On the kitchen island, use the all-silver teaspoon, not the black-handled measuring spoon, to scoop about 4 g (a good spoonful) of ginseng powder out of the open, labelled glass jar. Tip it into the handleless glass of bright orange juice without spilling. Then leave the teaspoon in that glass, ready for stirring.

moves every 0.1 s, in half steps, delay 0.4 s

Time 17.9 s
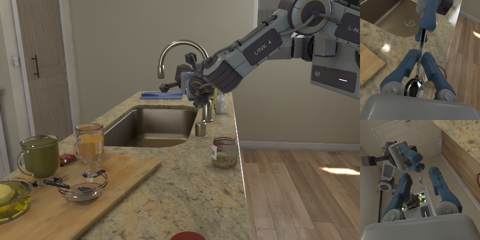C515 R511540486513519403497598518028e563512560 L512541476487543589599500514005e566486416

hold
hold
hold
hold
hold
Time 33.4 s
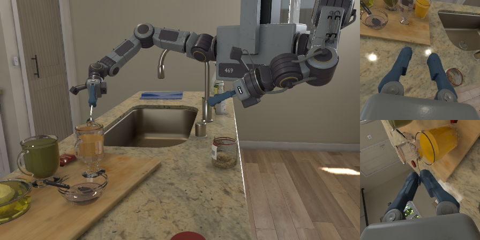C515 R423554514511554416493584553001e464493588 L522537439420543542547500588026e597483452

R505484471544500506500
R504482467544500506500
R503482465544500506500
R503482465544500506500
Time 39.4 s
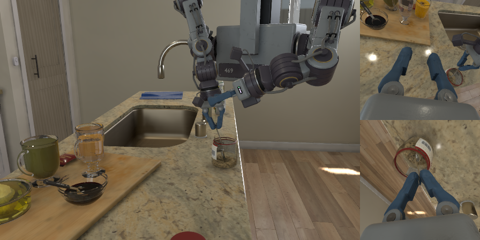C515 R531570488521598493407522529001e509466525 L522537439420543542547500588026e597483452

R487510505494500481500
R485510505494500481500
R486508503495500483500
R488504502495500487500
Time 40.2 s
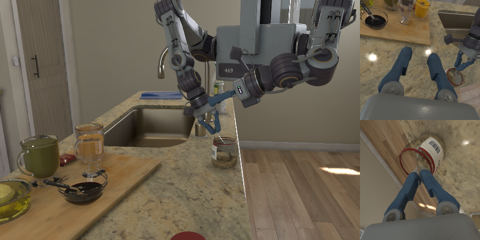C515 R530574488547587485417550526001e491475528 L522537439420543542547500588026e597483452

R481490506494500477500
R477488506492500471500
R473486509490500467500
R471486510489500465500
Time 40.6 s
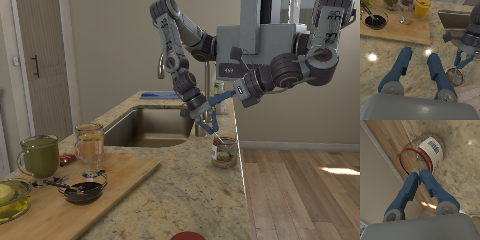C515 R529573488552584483420555525001e488476529 L522537439420543542547500588026e597483452

R467486510487500462500
R465484511486500460500
R465480511487500462500
R468474512490500467500
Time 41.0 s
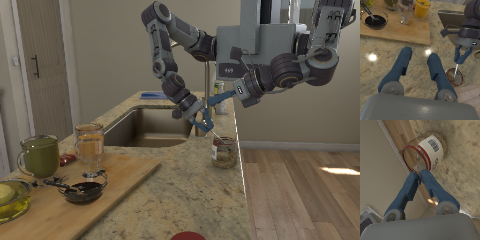C515 R525571489565573480430568522001e480480534 L522537439420543542547500588026e597483452

R469462510493504475500
R467450510495508483500
R457440510499516492500
R442438515502522500500
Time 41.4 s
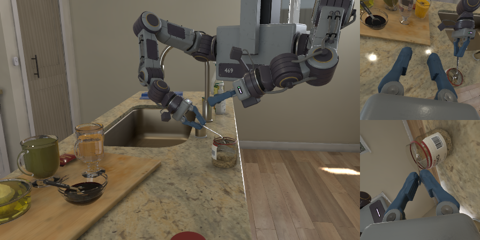C515 R519568491580554474449584516001e470489544 L522537439420543542547500588026e597483452

R418442520503530504500
R399452525505536505500
R383464528505540505500
R377472529505542505500
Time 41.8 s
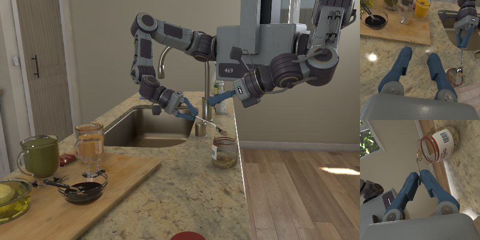C515 R513560493582548468456588517001e467488551 L522537439420543542547500588026e597483452

R373480530503544506500
R372486533503544504500
R370490533503544504500
R368494533502544502500
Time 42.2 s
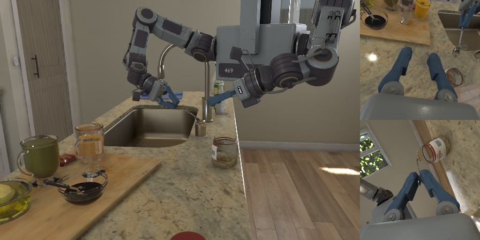C515 R496552497572551453458586528001e466481566 L522537439420543542547500588026e597483452

R368496531500544502500
R368500533500546502500
R368502533498546502500
R366506534498546500500
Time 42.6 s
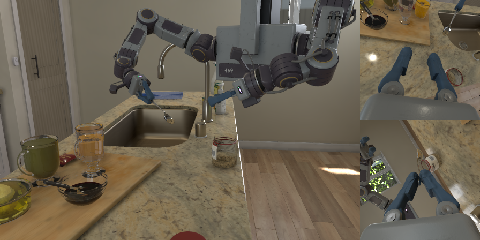C515 R474549503557553438465585540001e467481580 L522537439420543542547500588026e597483452

R366510534496544501500
R370516533496544499500
R384522530496542499500
R399526527496538499500
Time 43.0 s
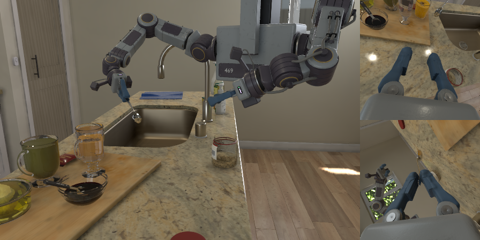C515 R452549508539553425476585547001e467485588 L522537439420543542547500588026e597483452

R424524520496528501500
R448520514496520501500
R471514506498512500500
hold
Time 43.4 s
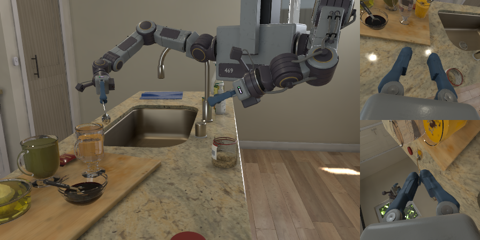C515 R429552514519550416490587549001e465494593 L522537439420543542547500588026e597483452

hold
hold
hold
hold
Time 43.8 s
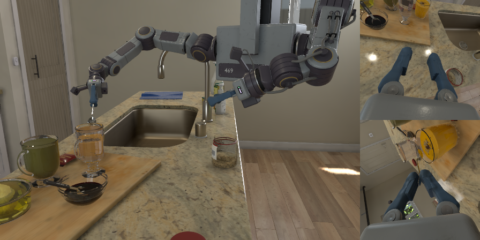C515 R423555515511549413494587548001e464498593 L522537439420543542547500588026e597483452

R502498498504500501500
R501496496511500502500
R502492491523500504500
R502488487533500504500
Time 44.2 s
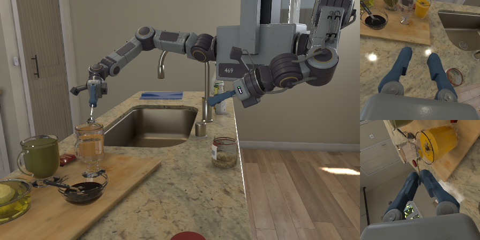C515 R423555515511549413494587548001e464498593 L522537439420543542547500588026e597483452

R503486483540500505500
R502484479544500506500
R503482475546500506500
R505480471546500506500
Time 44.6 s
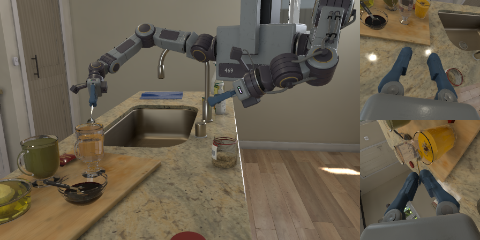C515 R423554515510556417493583555001e464495591 L522537439420543542547500588026e597483452

R504480467544500506500
R506480466544500506500
R504480467544500506500
R506480466544500506500
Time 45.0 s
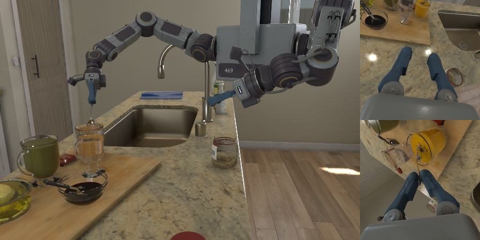C515 R423551511508577437490564576001e466481578 L522537439420543542547500588026e597483452

R504480467542500506500
R504480469540500505500
R503484475531500504500
R504488481523500504500
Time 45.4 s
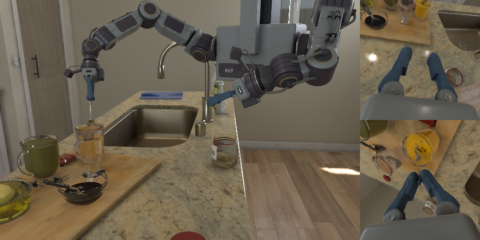C515 R424548505505591458489542590001e470474563 L522537439420543542547500588026e597483452

R502494489
R501498496506500501500
hold
hold
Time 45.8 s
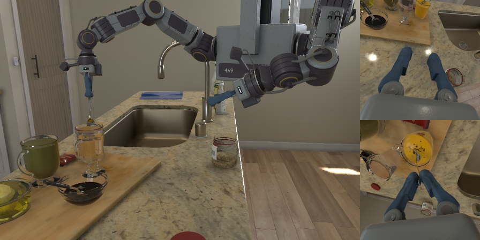C515 R425545501503597477488523597001e474474550 L522537439420543542547500588026e597483452

hold
hold
hold
hold
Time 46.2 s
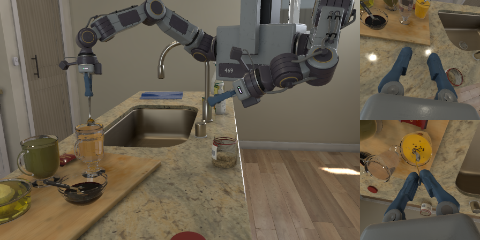C515 R425544500502598480488520597001e475474549 L522537439420543542547500588026e597483452

hold
hold
hold
hold
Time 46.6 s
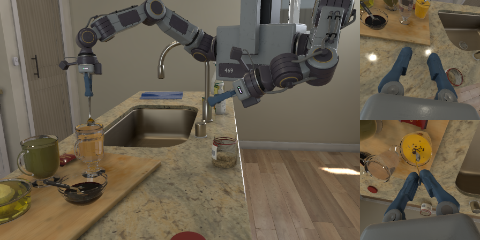C515 R425544500502598480488520597001e475474549 L522537439420543542547500588026e597483452

hold
R500506500496500499500
R500512502494500499500
R499526506487500498500
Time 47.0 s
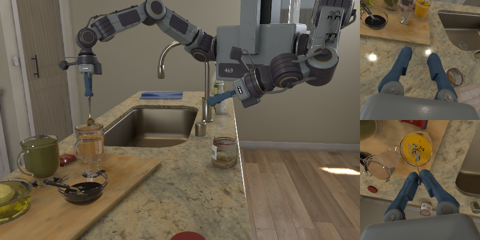C515 R425544500502598480488520597001e475474549 L522537439420543542547500588026e597483452

R500538508481500497500
R498548509477500496500
R498552509475500497500
R499556506473500497500
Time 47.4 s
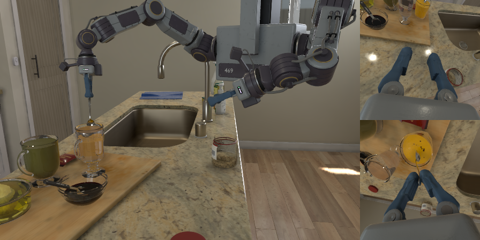C515 R425546500503597478488522597001e474474549 L522537439420543542547500588026e597483452

R501556504473500497500
R501554504475500497500
R498550502479500498500
R498546502483500497500
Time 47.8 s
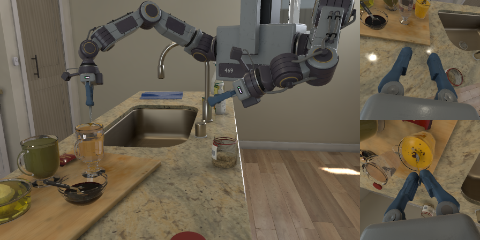C515 R425555502505593464488537592001e469478557 L522537439420543542547500588026e597483452

R500540500485500499500
R500530500
R500518500492500500500
hold
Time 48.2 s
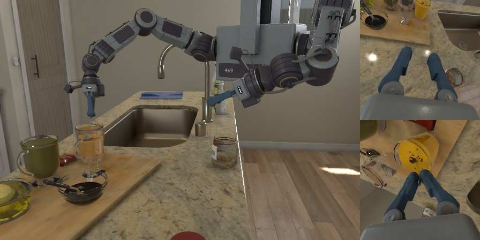C515 R425563502506588453489547587001e466483561 L522537439420543542547500588026e597483452

hold
hold
hold
hold
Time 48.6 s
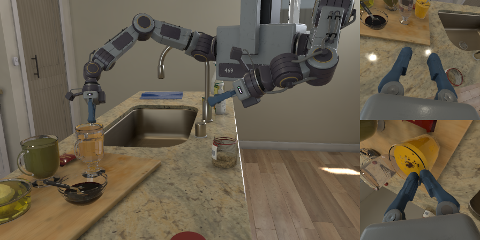C515 R425568502507585448489552584001e464487563 L522537439420543542547500588026e597483452

R500500500500500500526
hold
hold
hold
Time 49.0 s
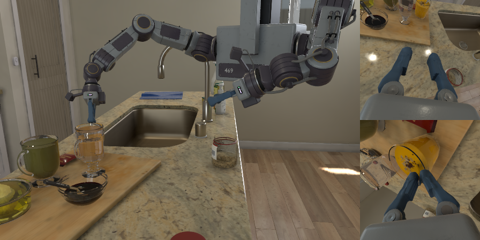C515 R425568502507585447489553584001e464488563 L522537439420543542547500588026e597483452

hold
hold
hold
hold
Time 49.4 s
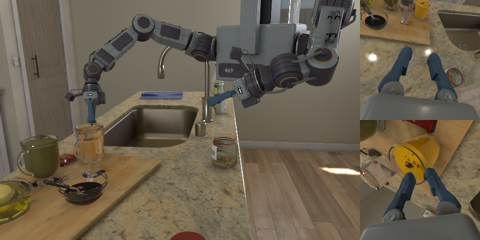C515 R425568502507585447489553584025e464488563 L522537439420543542547500588026e597483452

hold
hold
hold
hold
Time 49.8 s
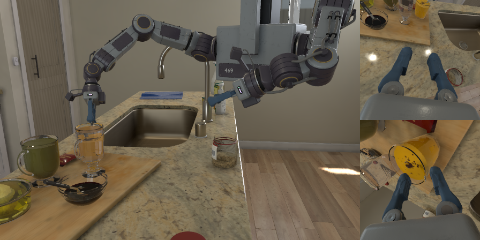C515 R425568502507585447489553584032e464488563 L522537439420543542547500588026e597483452

hold
R499494504
R500482510
R498464521498500498500
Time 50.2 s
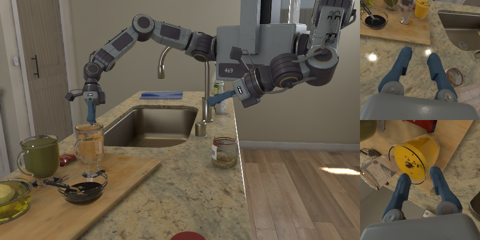C515 R425568502507585447489553584032e464488563 L522537439420543542547500588026e597483452

R497446529492500500500
R493428538485500499500
R494416542477500496500
R495414540473500495500
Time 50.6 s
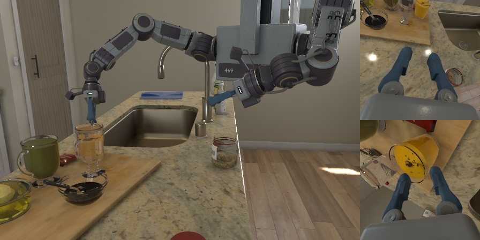C515 R425565503507585447489553584032e464486565 L522537439420543542547500588026e597483452

R498422533471500495500
R499440525475500497500
R499460516483500497500
R500478508489500498500
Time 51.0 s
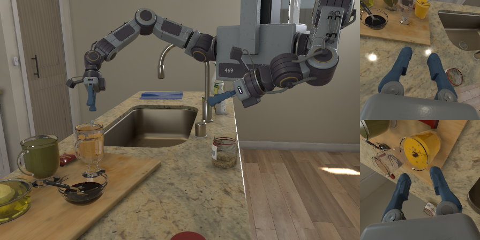C515 R423554509507579440490561579032e466482573 L522537439420543542547500588026e597483452

hold
hold
hold
hold
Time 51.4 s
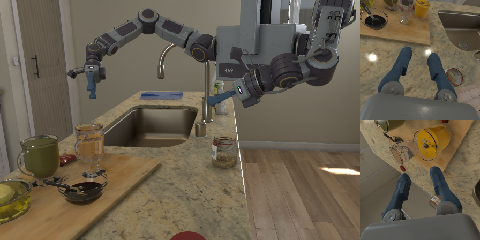C515 R423544513509570429491571570032e468481585 L522537439420543542547500588026e597483452

hold
hold
hold
hold
